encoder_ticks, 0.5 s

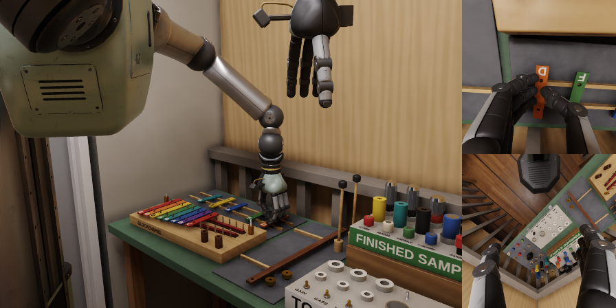R joints 132 18 -105 117 -70 35 100, 410 -33 466, 0 0 -100, 0 100 0, 126, tips 0 -75 145, 23 74 147, 0 74 147, -23 74 147. L joints 65 69 -108 84 -48 -5 55, 414 509 31, 0 0 -100, -65 76 0, 3, tips 0 11 145, 23 -9 147, 0 -10 146, -23 -9 147. Torso joints 913. Base. Camera 251 -706 531, 3 97 -24, 100 -4 -3
3548,2257,858,3380,1246,2444,3182,126,0,-75,145,23,74,147,0,74,147,-23,74,147,2793,2835,821,3003,1499,1994,2677,3,0,11,145,23,-9,147,0,-10,146,-23,-9,147,913,0,0,2048

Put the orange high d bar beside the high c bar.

3548,2258,859,3381,1246,2444,3183,126,0,-75,145,23,74,147,0,74,147,-23,74,147,2840,2913,853,3112,1422,1967,2698,0,0,2,140,23,-3,144,0,-6,145,-23,-4,144,913,0,0,2048
